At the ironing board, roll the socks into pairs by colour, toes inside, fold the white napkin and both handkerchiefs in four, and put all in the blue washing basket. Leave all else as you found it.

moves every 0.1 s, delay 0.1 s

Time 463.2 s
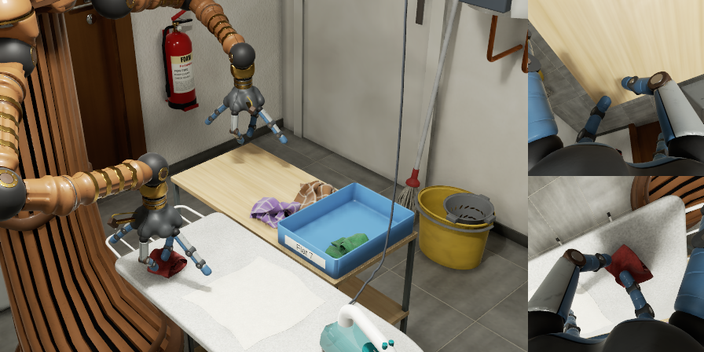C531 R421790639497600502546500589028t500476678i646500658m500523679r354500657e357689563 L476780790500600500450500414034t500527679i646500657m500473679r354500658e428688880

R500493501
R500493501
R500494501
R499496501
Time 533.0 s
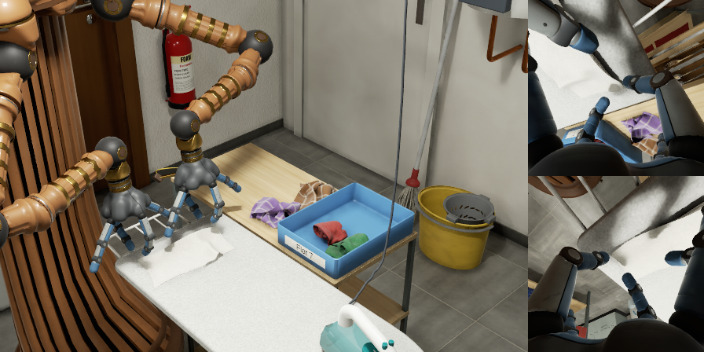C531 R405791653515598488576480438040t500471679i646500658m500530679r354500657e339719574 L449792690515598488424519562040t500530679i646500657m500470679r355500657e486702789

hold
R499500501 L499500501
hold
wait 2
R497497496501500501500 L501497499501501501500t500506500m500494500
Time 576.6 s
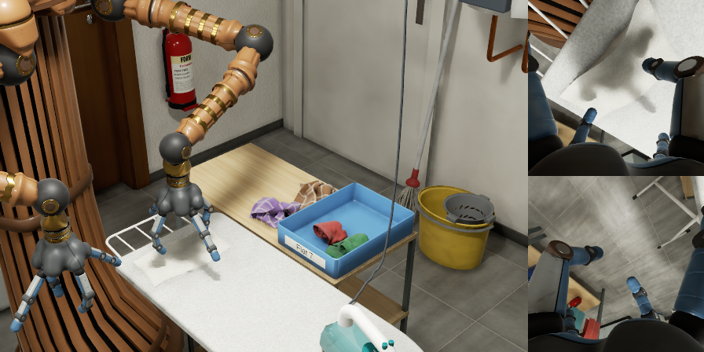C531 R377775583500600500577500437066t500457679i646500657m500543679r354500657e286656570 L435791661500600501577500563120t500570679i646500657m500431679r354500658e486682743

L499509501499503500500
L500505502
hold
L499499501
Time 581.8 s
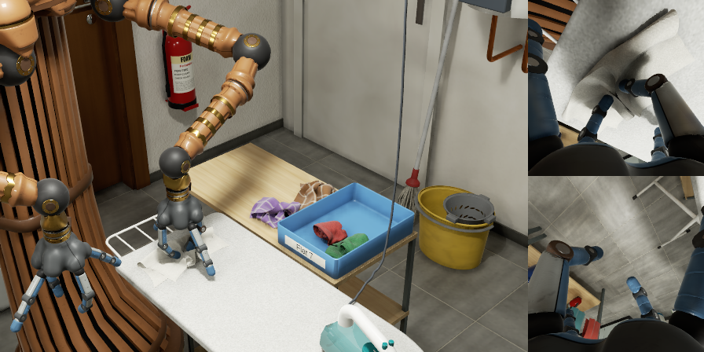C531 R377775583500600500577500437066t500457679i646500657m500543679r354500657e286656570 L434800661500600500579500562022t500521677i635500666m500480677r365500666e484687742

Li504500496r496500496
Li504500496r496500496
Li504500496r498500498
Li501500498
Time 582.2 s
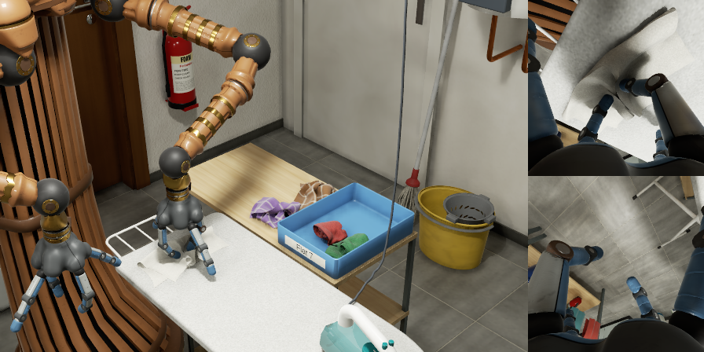C531 R377775583500600500577500437066t500457679i646500657m500543679r354500657e286656570 L434800661500600500579500562022t500522678i640500661m500480678r360500661e484687742

hold
hold
hold
Lt500509499m500494500
hold
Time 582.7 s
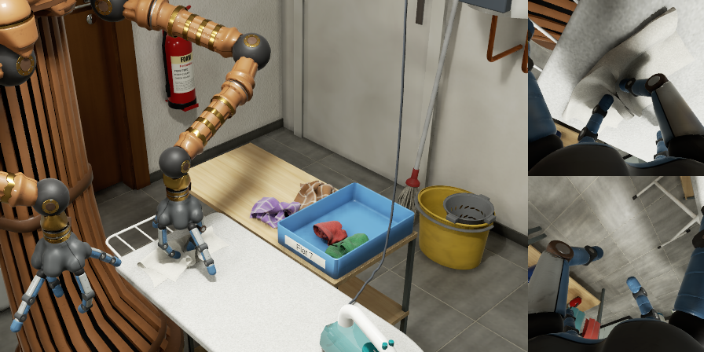C531 R377775583500600500577500437066t500457679i646500657m500543679r354500657e286656570 L434800661500600500579500562024t500523678i640500661m500480677r360500661e484687742

Lt500510500m500494500
Lt500514502m500494500
Lt500516503m500494500
Lt500516503m500493500
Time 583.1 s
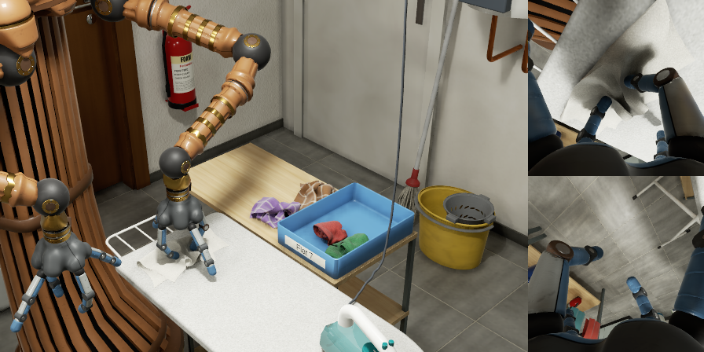C531 R377775583500600500577500437066t500457679i646500657m500543679r354500657e286656570 L434800661500600500579500562044t500537677i640500661m500473677r360500661e484687742

Lt500517502m500492500
Lt500517502m500491501
Lt500517501m500490502
Lt500518501m500490502
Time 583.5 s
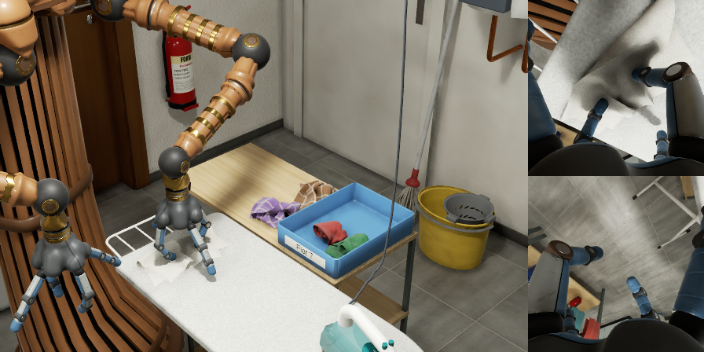C531 R377775583500600500577500436066t500457679i646500657m500543679r354500657e286656570 L434800661500600500579500562069t500553679i640500661m500464677r360500661e484687742

Lt500517501m500490502
Lt500513500m500490501
Lm500490501
Lm500489502
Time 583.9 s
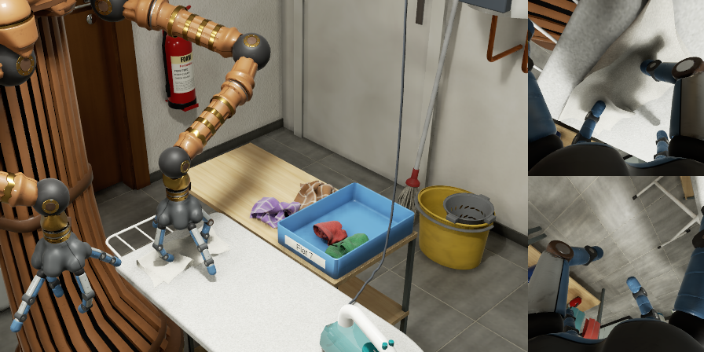C531 R377775583500600500577500437066t500457679i646500657m500543679r354500657e286656570 L434800661500600500579500562093t500568679i640500661m500456678r360500661e484687742

Lm500488502
Lm500488502
Lm500488501
Lm500488501
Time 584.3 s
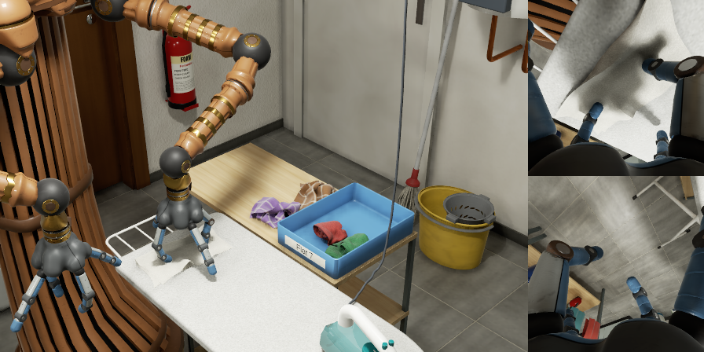C531 R377775583500600500577500437066t500457679i646500657m500543679r354500657e286656570 L435800661500600500579500562101t500569679i640500661m500449678r360500661e484687743

Lm500488501
Lm500488501
Lm500488501
Lm500488501
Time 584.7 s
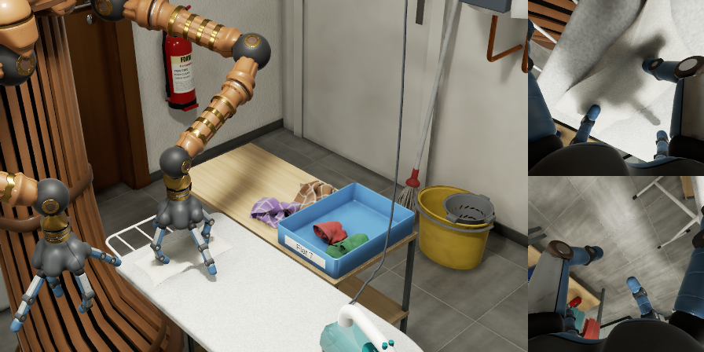C531 R377775583500600500577500437066t500457679i646500657m500543679r354500657e286656570 L435800661499600500579500562109t500570679i640500661m500441678r360500661e484687743

Lm500489500
Lm500491501
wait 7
L498502501
L498503501501500499500
L498504501
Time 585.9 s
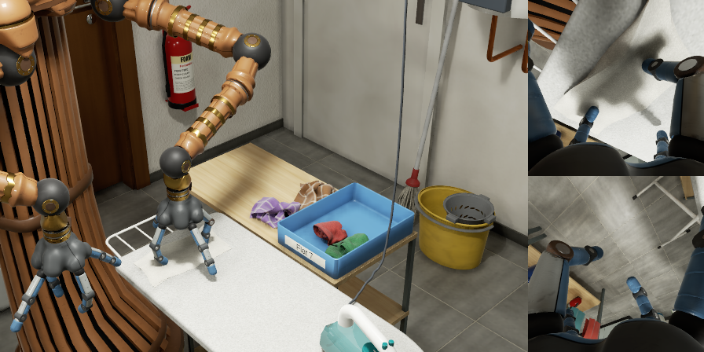C531 R377775583500600500577500437066t500457679i646500657m500543679r354500657e286656570 L435800661500600500578500562112t500569678i640500661m500438678r360500661e484687742

L499504501
hold
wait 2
Lt500484500m500506502
hold
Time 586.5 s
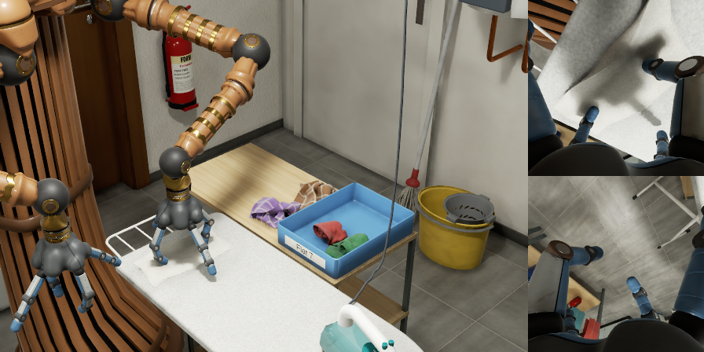C531 R377775583500600500577500437066t500457679i646500657m500543679r354500657e286656570 L435800661500600500578500562110t500568679i640500661m500439678r360500661e484687742

Lt500484500m500507502
Lm500508501
Lm500509500
Lm499509500
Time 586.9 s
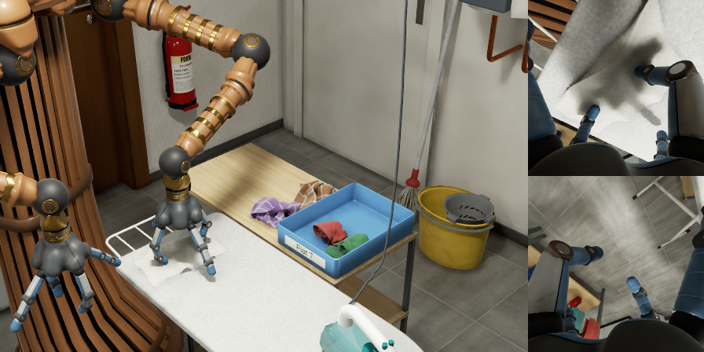C531 R377775583500600500577500436066t500457679i646500657m500543679r354500657e286656570 L434800660499600500579501562093t500554679i640500661m501442679r360500661e484688742

Lm499509500
Lm499509500
Lm500509500
Lm500509500
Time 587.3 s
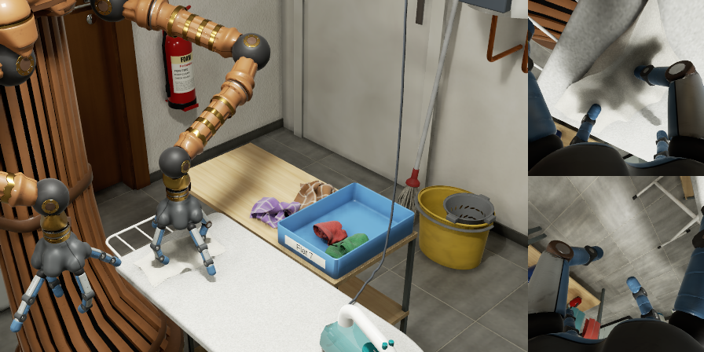C531 R377775583500600500577500437066t500457679i646500657m500543679r354500657e286656570 L434800660499600500579501562088t500554679i640500661m500446679r360500661e484688742

Lm500509500
hold
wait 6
Lt500491500
Lt500492503
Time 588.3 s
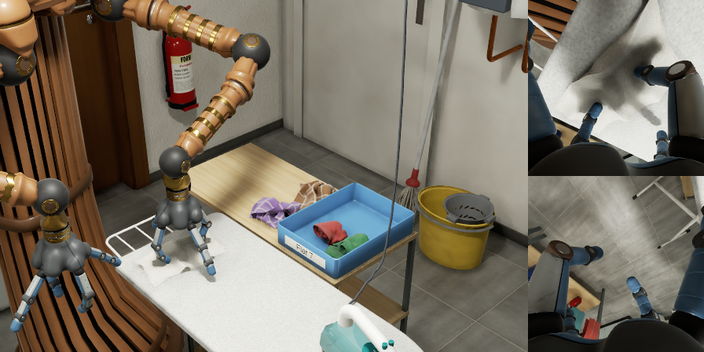C531 R377775583500600500577500437066t500457679i646500657m500543679r354500657e286656570 L434800660499600500579501562083t500553679i640500661m501450679r360500661e484687742

Lt500492503
Lt500492503
Lt500492502
Lt500492502
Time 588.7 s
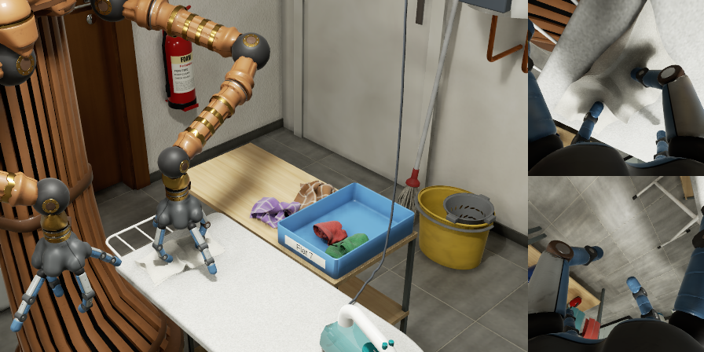C531 R377775583500600500577500437066t500457679i646500657m500543679r354500657e286656570 L435800661502600502578497562074t500546683i640500661m501453679r360500661e484687741

Lt500492502
Lt500490501
Lt500487499
Lt500484498
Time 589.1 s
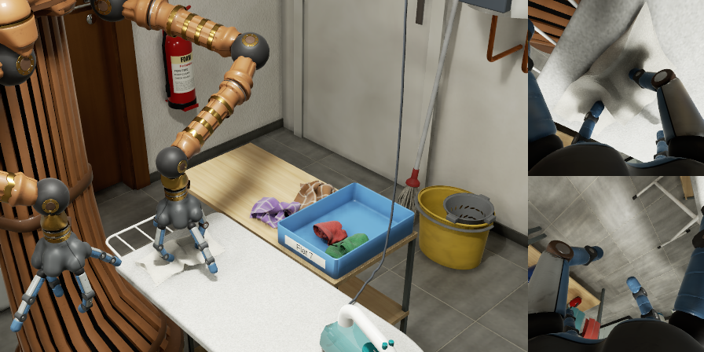C531 R377775583500600500577500437066t500457679i646500657m500543679r354500657e286656570 L435799661504600503578495562069t500543686i640500661m501455679r360500661e483686739

L496508500497501504500t500483497
Lt500482496
Lt500481495
Lt500481495
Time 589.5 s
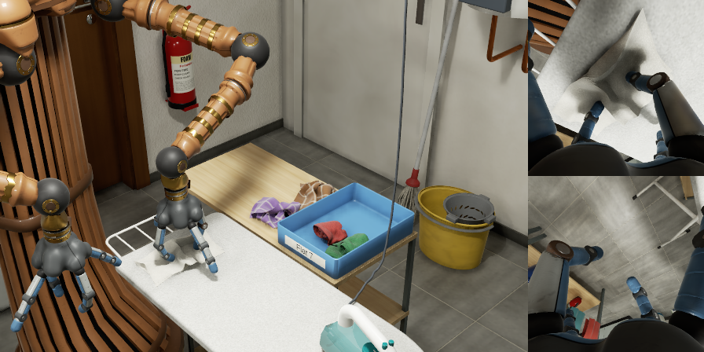C531 R377775583500600500577500437066t500457679i646500657m500543679r354500657e286656570 L436799661504600503579495562059t500533685i640500661m501455679r360500661e483686739

Lt500482495
hold
Lt500492497
hold
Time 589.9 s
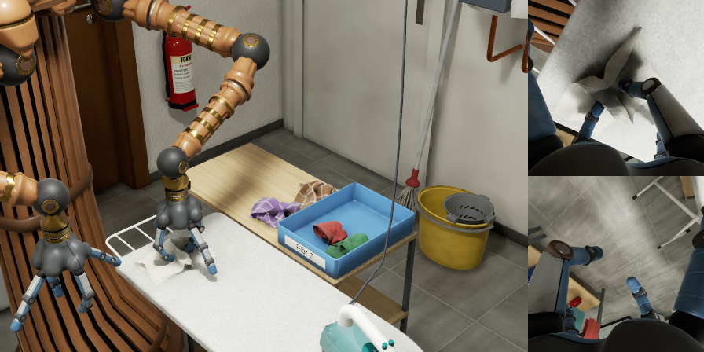C531 R377775583500600500577500436066t500457679i646500657m500543679r354500657e286656570 L435800661502600502579497562042t500518680i640500661m500457679r360500661e484687741

hold
Lt500498499
hold
hold
hold
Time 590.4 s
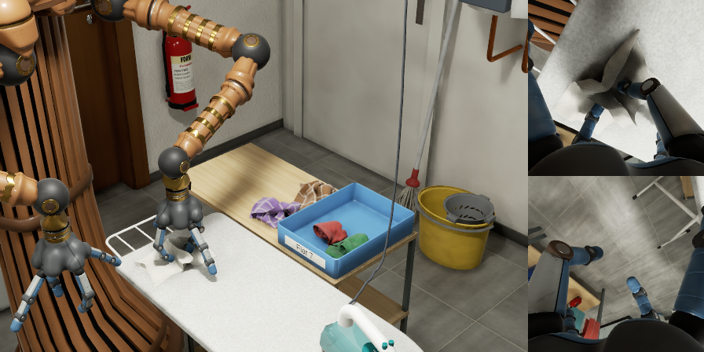C531 R377775583500600500577500436066t500457679i646500657m500543679r354500657e286656570 L435800661501600501579499562039t500516679i640500661m500457678r360500661e484687741

L498501500500500500500
L498497500502500498500
L497495497504500495500
L495494495506500492500
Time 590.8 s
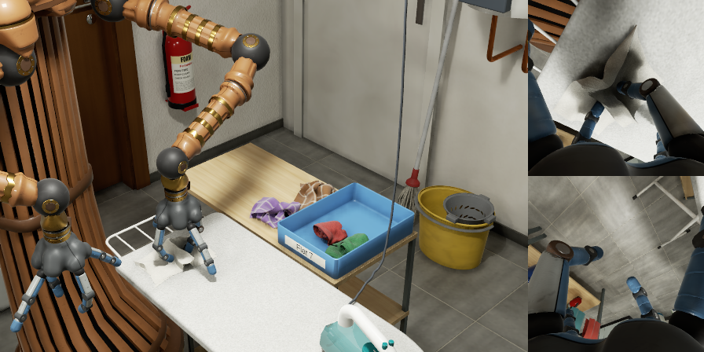C531 R377775583500600500577500436066t500457679i646500657m500543679r354500657e286656570 L434799660505600504579494561040t500515679i640500661m500456679r360500661e483686737

L494495494506500492500
L494497494504500494500
L497499497502500497500
L499499500501500499500
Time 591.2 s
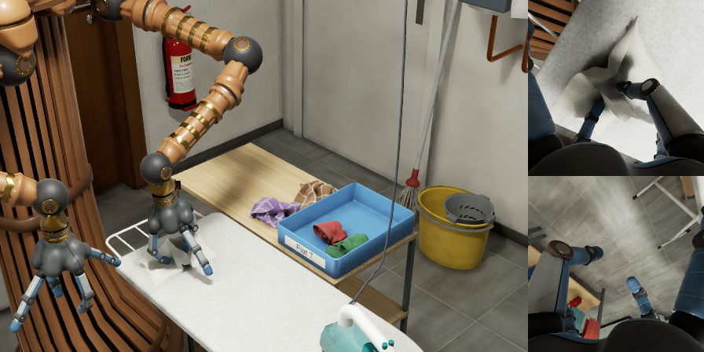C531 R377775583500600500577500436066t500457679i646500657m500543679r354500657e286656570 L433798658513599511578483561040t500515679i640500661m500455679r360500661e478684728

hold
hold
Lt500488496m500506501
L499500501
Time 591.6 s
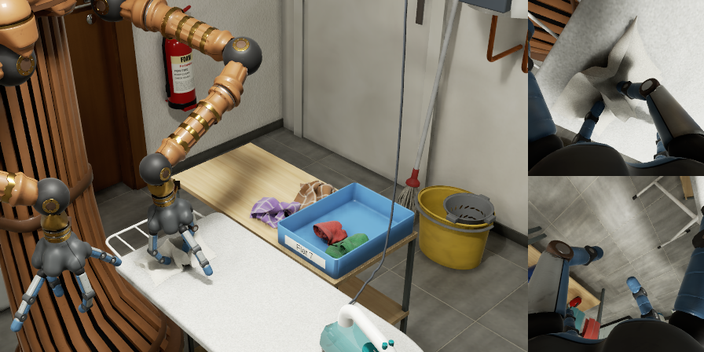C531 R377775583500600500577500437066t500457679i646500657m500543679r354500657e286656570 L433798658513598511578483561037t500513678i640500661m500456679r360500661e478684727

Lm500506501
Lm500506501
Lm500506501
Lm500506501
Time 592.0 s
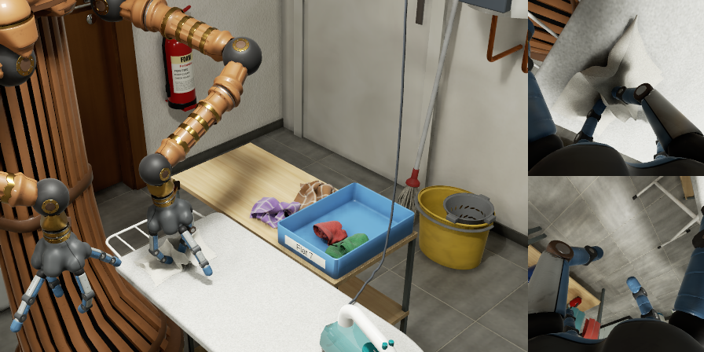C531 R377775583500600500577500436066t500457679i646500657m500543679r354500657e286656570 L433798658513598511578483561020t500503675i640500661m500463681r360500661e478684727

Lm500506501
Lm500506501
Lm500506500
Lm500507499
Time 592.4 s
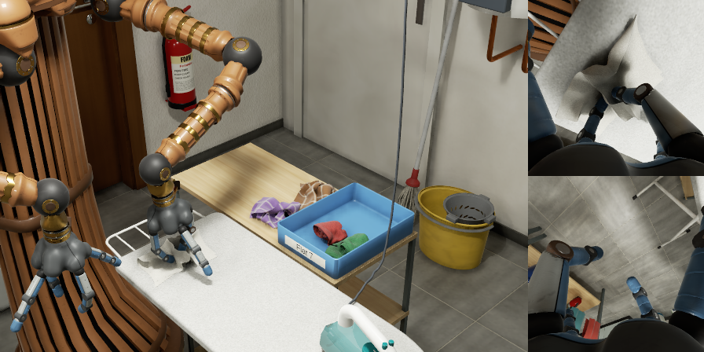C531 R377775583500600500577500437066t500457679i646500657m500543679r354500657e286656570 L433798658513599511578483561014t500503675i640500661m500470682r360500661e478684727

Lm500509498
Lm500509498
Lm500509498
Lm500509497
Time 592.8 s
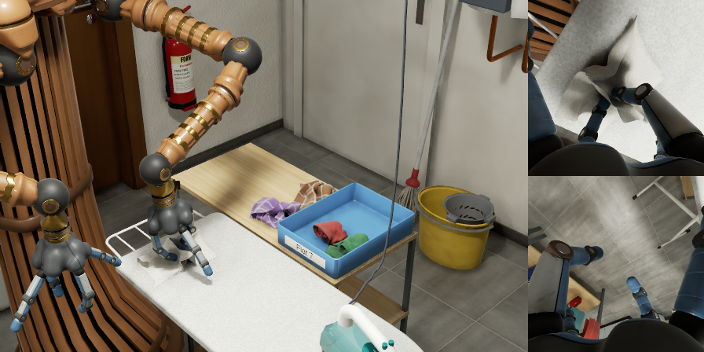C531 R377775583500600500577500437066t500457679i646500657m500543679r354500657e286656570 L433798658513598511578483561004t500503675i640500661m500479680r360500661e478684727

Lm500510496
Lm500510496
Lm500510496
Lm500510496
Lm500511495
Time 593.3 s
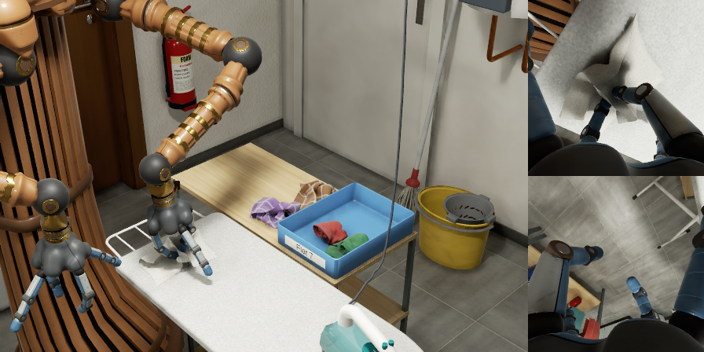C531 R377775583500600500577500437066t500457679i646500657m500543679r354500657e286656570 L433798658513598511578483561000t500505676i640500661m500485679r360500661e478684727

Lm500512494
hold
Lm500512494
hold
Lm500512493
Lm500513493
L500499502
L500497502499500501500
L500494501
L500491501498500502500e504494505
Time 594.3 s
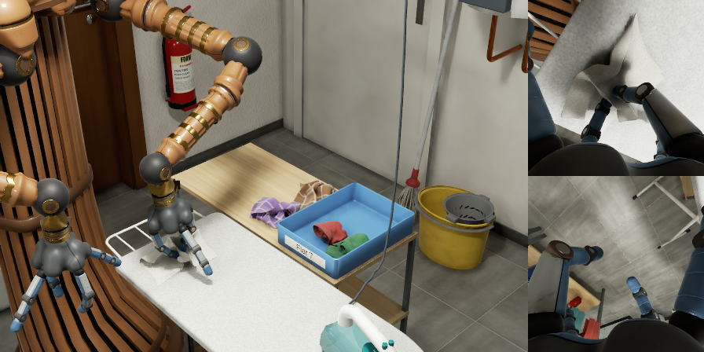C531 R377775583500600500577500437066t500457679i646500657m500543679r354500657e286656570 L433797658513599510578484561000t500506676i640500661m500486679r360500661e479684728

L500488501497500503500e506493509
L500486501496500504500e507495512
L499486502497500505500e507495512
L500486502497500504500
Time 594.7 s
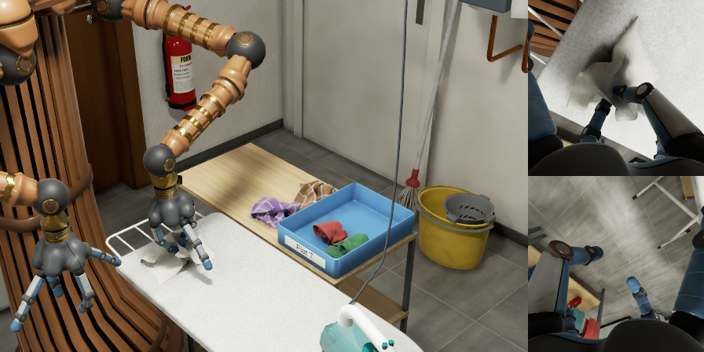C531 R377776583500600500577500436066t500457679i646500657m500543679r354500657e286656570 L433792658508600506578490561000t500506676i640500661m500486679r360500661e482681734

L499487501497500503500
L500491501498500503500
L499495501499500502500
hold
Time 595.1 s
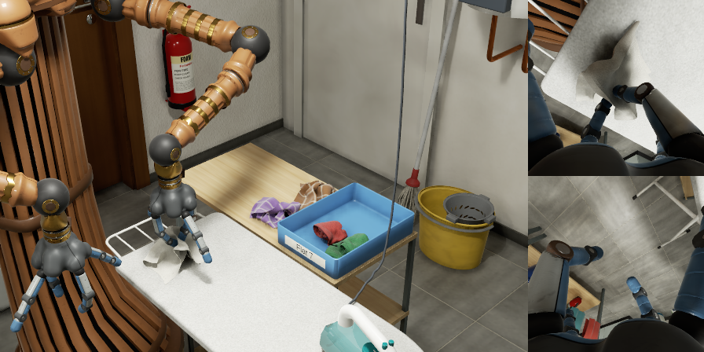C531 R377775583500600500577500437066t500457679i646500657m500543679r354500657e286656570 L433788657503600502579496561000t500506676i640500661m500486679r360500661e484680737

hold
L500499502
hold
L500497502
L500494501
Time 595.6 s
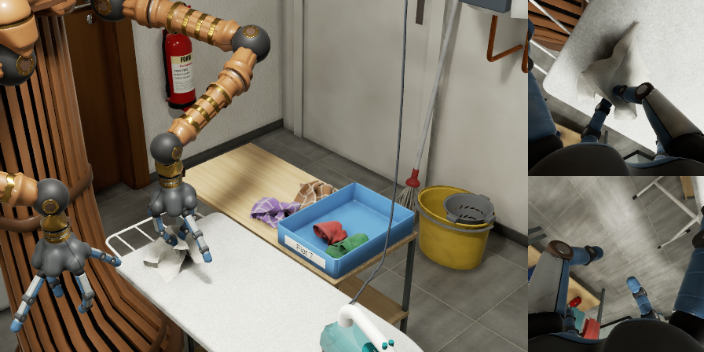C531 R377775583500600500577500436066t500457679i646500657m500543679r354500657e286656570 L433787658503600502579496562000t500506676i640500661m500486679r360500661e484679738

L499489501499499501500
L499483501
L500478502499498501500
L500475502498497502500e504488506
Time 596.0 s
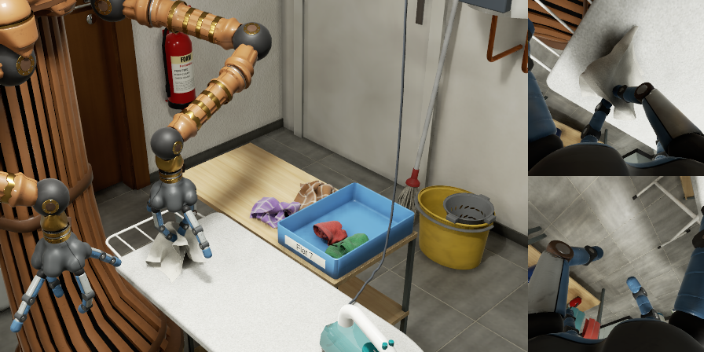C531 R377775583500600500577500437066t500457679i646500657m500543679r354500657e286656570 L433781658502600501578498563000t500506676i640500661m500486679r360500661e486676740

L501473501499495502500e504485505
L504471501500494501500
L506474502500492500500
L509478503500491500500
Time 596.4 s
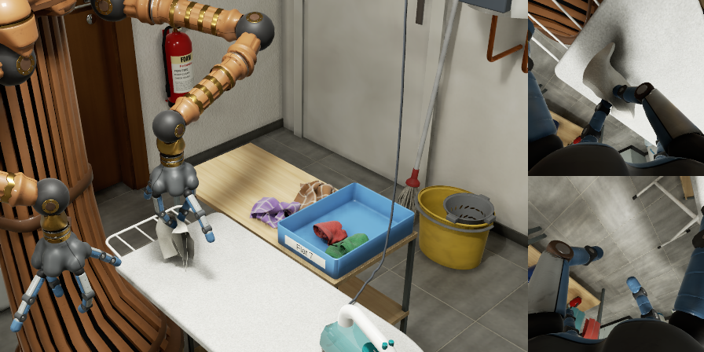C531 R377775583500600500577500436066t500457679i646500657m500543679r354500657e286656570 L434769658500600500573500569000t500506676i640500661m500486679r360500661e488670743

L510482503500490500500
L512485504500489500500
L515487505500489500500e503492508
L518489505500488500500e503493509
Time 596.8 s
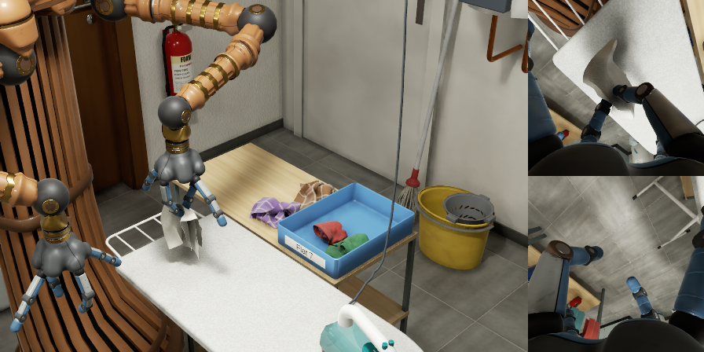C531 R377775583500600500577500437066t500457679i646500657m500543679r354500657e286656570 L439762659500600500560500580000t500506676i640500661m500486679r360500661e490666748

L520491505500488500500e503495510
L520492506500488500500
L521493506500488500500
L522494506500489500500
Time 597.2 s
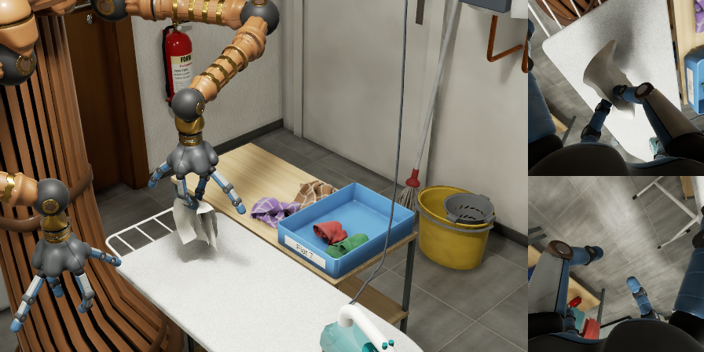C531 R377775583500600500577500437066t500457679i646500657m500543679r354500657e286656570 L448758660500600500544500590000t500506676i640500661m500486679r360500661e491665754

L522496506500488500500
L522497506500488499500
L523498506500488499500e502496509
L523498505500488500500
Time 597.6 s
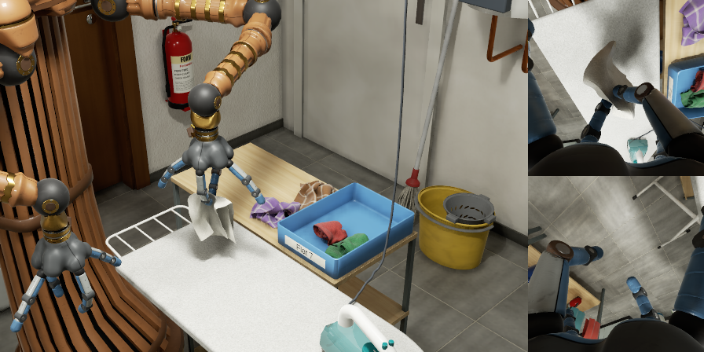C531 R377775583500600500577500437066t500457679i646500657m500543679r354500657e286656570 L459757662500600500527500596000t500506676i640500661m500487679r360500661e493664759

L524497505500488500500
L526498506500488500500
L524498506500489499500
L521499505500491499500
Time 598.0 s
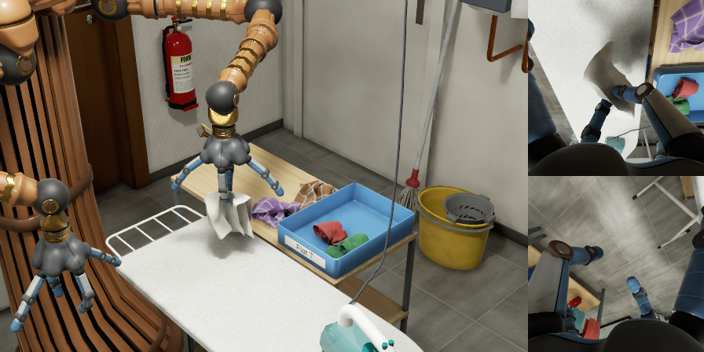C531 R377775583500600500577500436066t500457679i646500657m500543679r354500657e286656570 L470756664499600500509500600000t500506676i640500661m501487679r360500661e493664764

L516499504500493500500e500500502
L510499502500495500500e500499500
L504499502e500498498
hold
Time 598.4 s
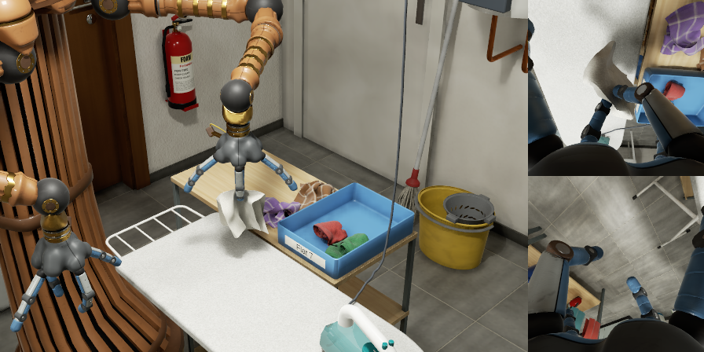C531 R377776583500600500577500436066t500457679i646500657m500543679r354500657e286656570 L476756665499600500499500600000t500506676i640500661m501487679r360500661e494664765

L500498501
hold
hold
hold
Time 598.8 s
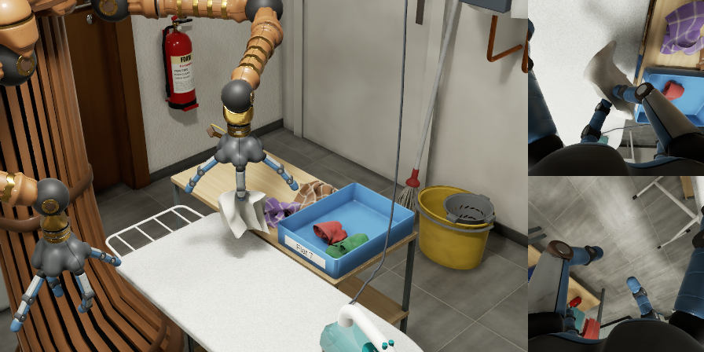C531 R377775583500600500577500437066t500457679i646500657m500543679r354500657e286656570 L477756665500600500499500600000t500506676i640500661m501487679r360500661e494663765

hold
hold
hold
hold
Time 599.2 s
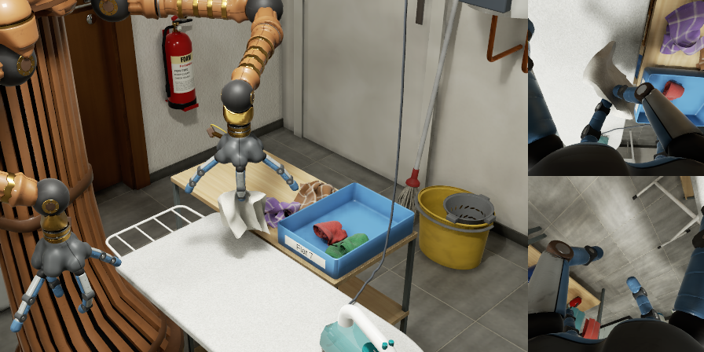C531 R377775583500600500577500437066t500457679i646500657m500543679r354500657e286656570 L477756665500600500499500600000t500506676i640500661m501487679r360500661e494663765

hold
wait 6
L503499503499499500500
L507498505499498500500
L514497507500496500500
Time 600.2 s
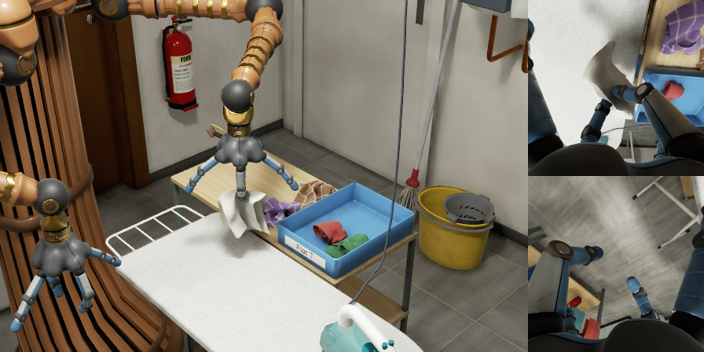C531 R377775583500600500577500437066t500457679i646500657m500543679r354500657e286656570 L478756665500600500498500600000t500506676i640500661m501487679r360500661e494664767

L522497509500495500500
L528496511500494500500
L530496512500493500500
L532497513500492499500e501496509
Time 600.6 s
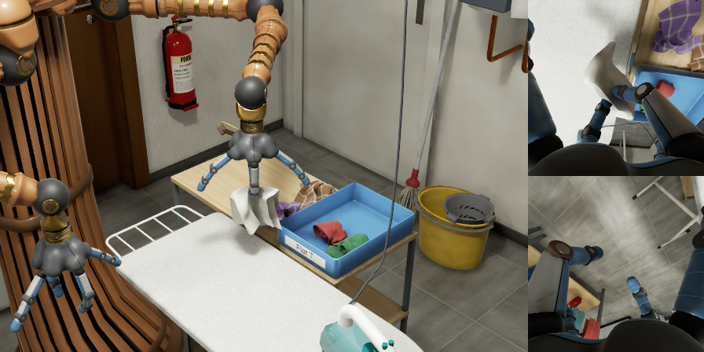C531 R377775583500600500577500437066t500457679i646500657m500543679r354500657e286656570 L488755669499600500490500599000t500506676i640500661m501487679r360500661e494664772

L532497513500492499500
L531496512500493500500
L532496512500493500500
L531499513500492499500e500500504
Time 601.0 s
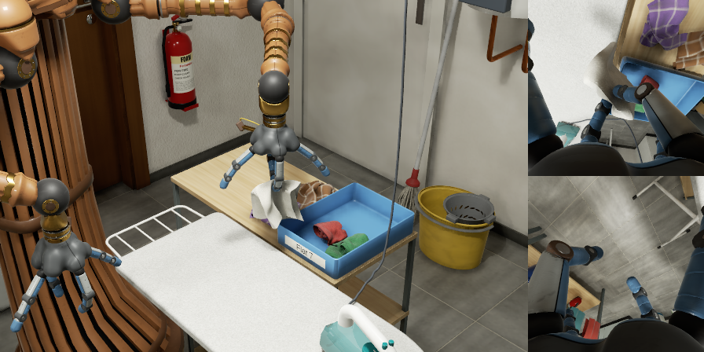C531 R377775583500600500577500437066t500457679i646500657m500543679r354500657e285656570 L503754673499600500479500598000t500506676i640500661m501487679r360500661e495663776

L531499513500492499500e500499503
L532499512500493499500e500501502
L532500512499493499500e500502503
L532498513499493499500
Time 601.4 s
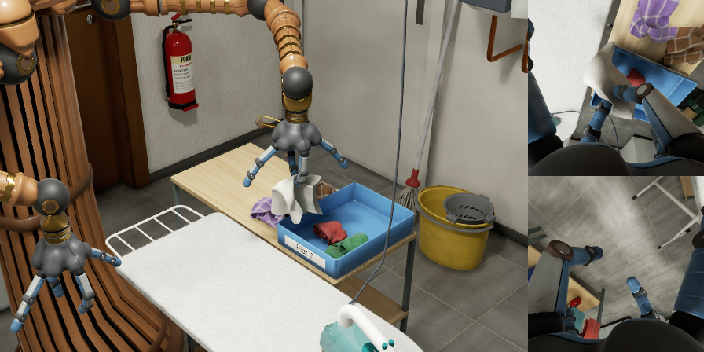C531 R377776583500600500577500436066t500457679i646500657m500543679r354500657e286656570 L517754678500600500467500595000t500506676i640500661m501487679r360500661e495663779

L532498514498493500500
L533500515498493500500
L534499515498493499500
L534500515498493499500e500503500
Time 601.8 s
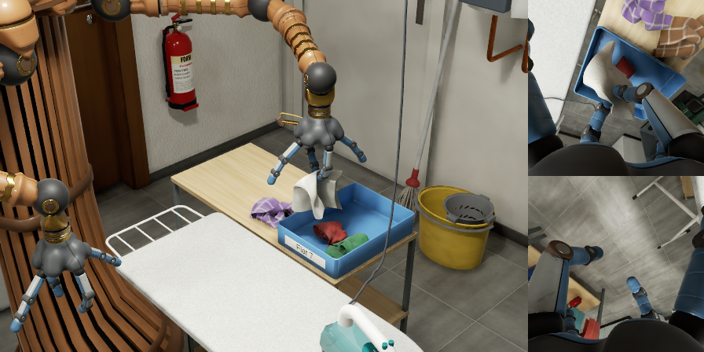C531 R377775583500600500577500436066t500457679i646500657m500543679r354500657e286656570 L533754684499600498457502590000t500506676i640500661m501487679r360500661e495665781

L533500515498494499500e500502499
L533500514498494499500e500504496
L532500512498493499500
L531501511498493499500
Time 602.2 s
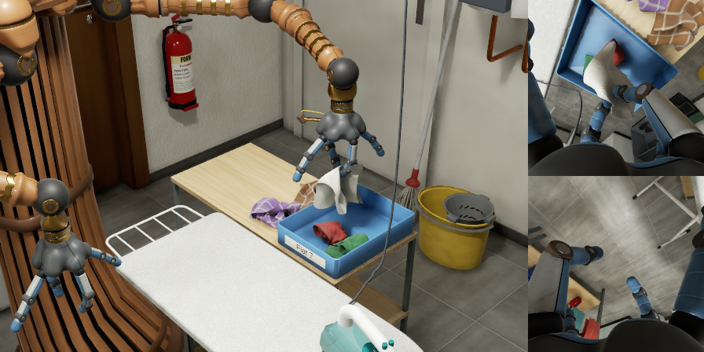C531 R377775583500600500577500437066t500457679i646500657m500543679r354500657e286656570 L548754689500600495448504585000t500506677i640500661m501487679r360500661e495666781

L530502510498493499500
L528502507498493498500
L526504504497494498500
L525513501496495498500e498511483
